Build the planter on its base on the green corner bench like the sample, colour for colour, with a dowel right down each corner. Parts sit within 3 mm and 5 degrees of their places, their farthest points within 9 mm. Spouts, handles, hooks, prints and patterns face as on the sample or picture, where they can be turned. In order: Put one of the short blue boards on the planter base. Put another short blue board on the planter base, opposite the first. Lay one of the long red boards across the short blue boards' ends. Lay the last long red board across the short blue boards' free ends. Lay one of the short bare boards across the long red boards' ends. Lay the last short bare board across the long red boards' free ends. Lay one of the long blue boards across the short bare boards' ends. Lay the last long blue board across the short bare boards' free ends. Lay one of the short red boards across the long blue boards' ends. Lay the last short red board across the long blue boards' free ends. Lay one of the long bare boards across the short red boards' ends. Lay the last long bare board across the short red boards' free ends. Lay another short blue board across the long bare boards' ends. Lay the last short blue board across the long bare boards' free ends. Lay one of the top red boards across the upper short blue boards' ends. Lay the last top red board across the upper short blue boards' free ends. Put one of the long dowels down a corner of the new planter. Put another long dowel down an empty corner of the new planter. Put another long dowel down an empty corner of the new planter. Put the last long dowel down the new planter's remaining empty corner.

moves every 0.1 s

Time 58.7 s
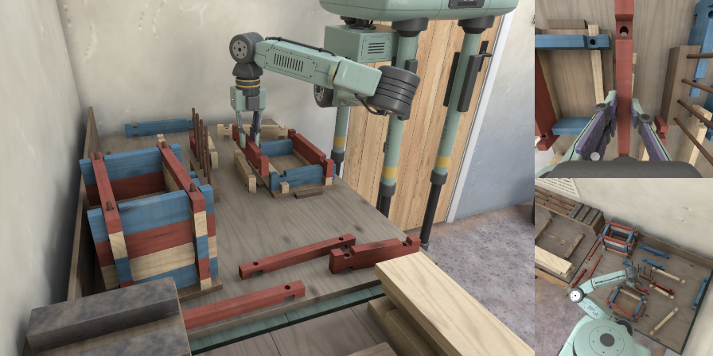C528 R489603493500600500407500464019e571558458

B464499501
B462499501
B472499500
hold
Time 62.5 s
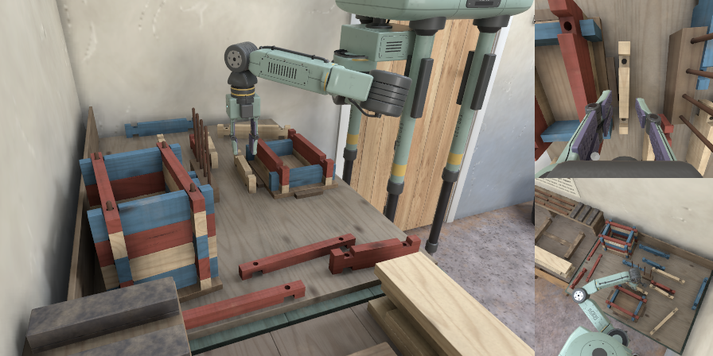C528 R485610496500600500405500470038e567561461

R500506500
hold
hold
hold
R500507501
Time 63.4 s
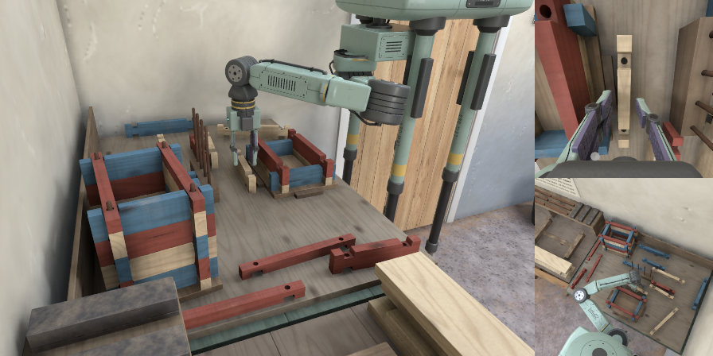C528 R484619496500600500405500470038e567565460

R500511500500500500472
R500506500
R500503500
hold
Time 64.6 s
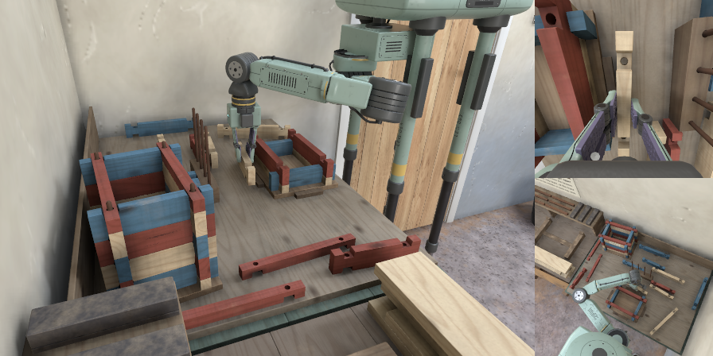C528 R485613496500600500403500475019e567563460

R502450499500518499500e498481504
R504450498500519499500e503470508
R506451498500519500500e507466510
R508450497500520500500e506472509
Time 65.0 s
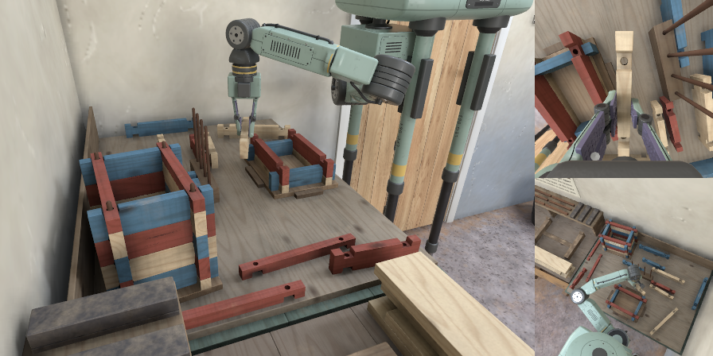C528 R486593495500600500400500501019e568551463

R510452497500519500500e503483506
R512453495500519499500e502487505
R516454494500519499500e510481508
R521456492500520500500e517479510
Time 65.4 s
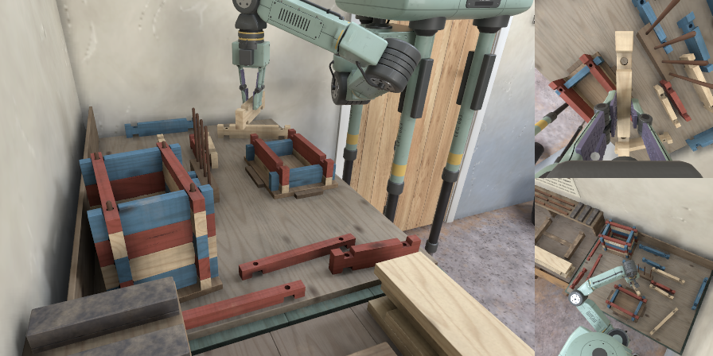C528 R491573493500600500404500529019e571544466

R528462490500519500500e523486508
R533470487500519500500e528492507
R539481485499519499500e535498506
R543492484499519499500e541503507
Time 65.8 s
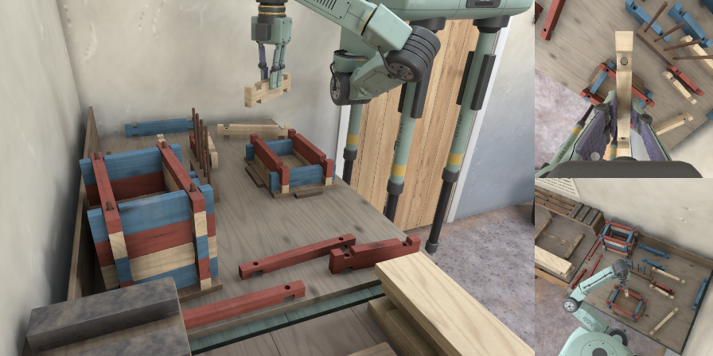C528 R505560489499600500416500554019e583540469

R543508484500519499500e544513505
R539522485500520499500e545516507
R531534488500520499500e545513511
R523541492500519499500e542506516
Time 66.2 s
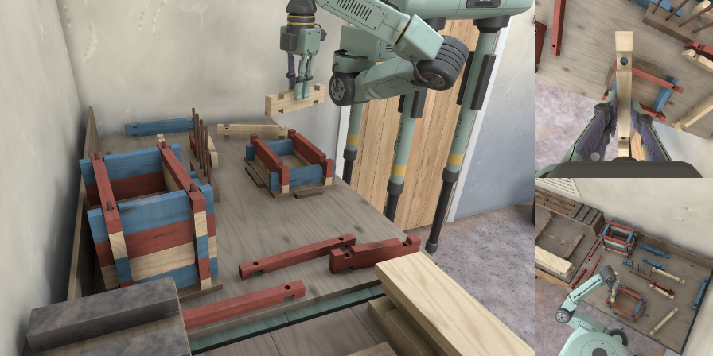C528 R520567483500600500434500575019e601546473

R515546495500519500500e534507514
R511548496500519500500e527507512
R507546497500518500500e519514505
R504542498500514500500e511519499
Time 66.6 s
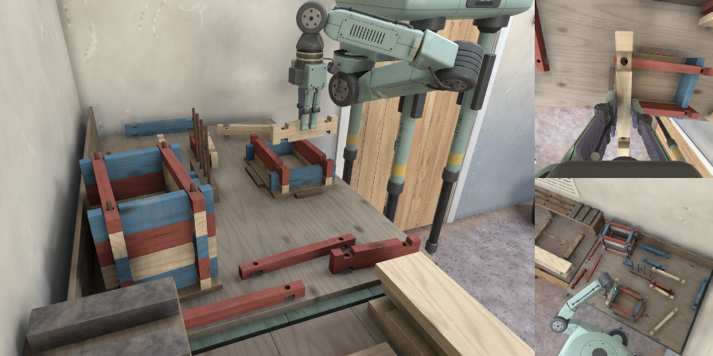C528 R526586481500600500456500590019e613549477

R501533499500508500500
R501523500500504500500
R500511500
hold
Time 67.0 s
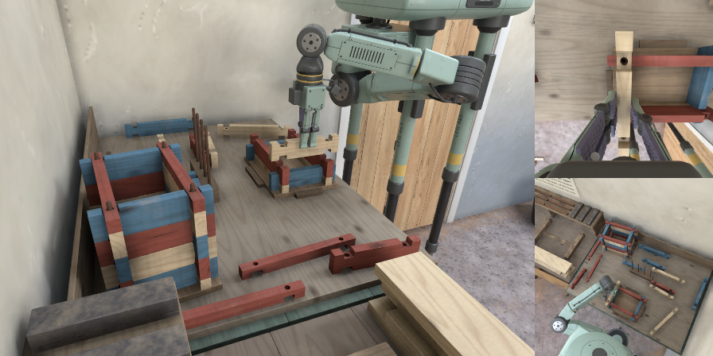C528 R526597481500600500464500593019e614556476

hold
hold
hold
R501505501
R501511501
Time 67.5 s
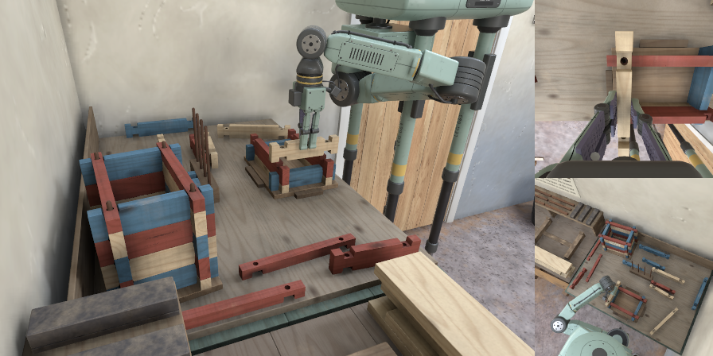C528 R526598481500600500464500593019e614556476

R500515501
R500515500
R500514500
R500512500
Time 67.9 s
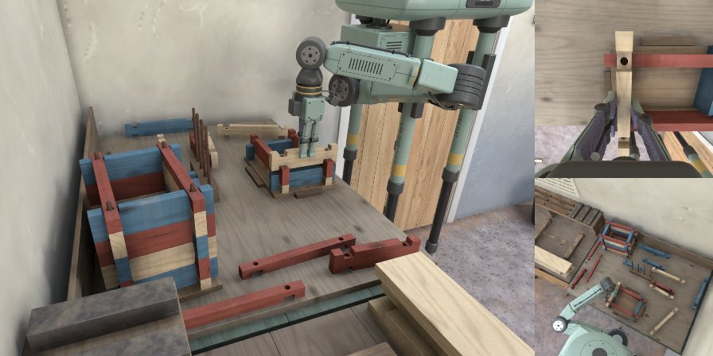C528 R526604481500600500464500593019e615559475

R500509500
R500506500
hold
R500501500
hold
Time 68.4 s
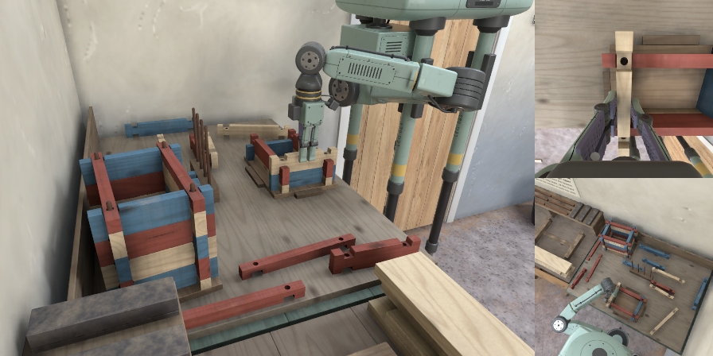C528 R526607481500600500464500593019e615561475

hold
R500500500500499500511
hold
hold
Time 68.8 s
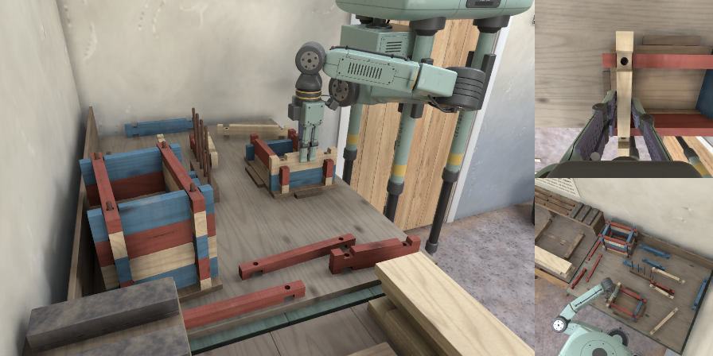C528 R526607481500600500463500593027e615561475

hold
hold
hold
R500494500e500493502
R500483500
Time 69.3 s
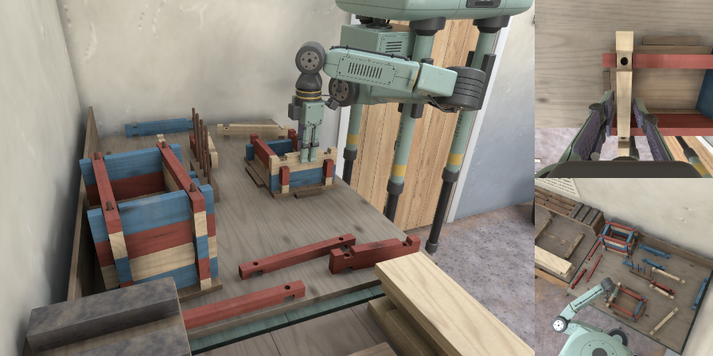C528 R526606481500600500463500593030e615560475

R493477506500504500497
R480481517500510500500
R471488525500515500500
R469495527500518500500e462490485
